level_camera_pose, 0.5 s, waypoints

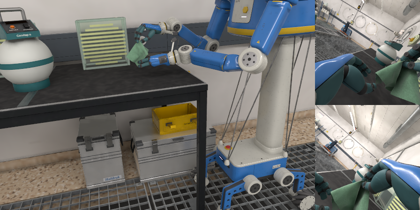R -106 155 1273, -65 71 -29, -65 -71 -28, 0, tips 16 42 123, 22 54 125, 5 52 124. L -88 254 1222, -75 26 61, 63 0 78, 33, tips 15 -23 124, 21 -71 125, 4 -70 125. Base. Camera 1172, -2 37 93, 100 6 0
R474539568435571471435429472000t500500500i500500500m500500500 L478564556425526561563500578033t500500500i500500500m500500500 B500500500

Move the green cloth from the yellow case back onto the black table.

Rt502515494i498488495m500498499 L471566561424526560562500578033
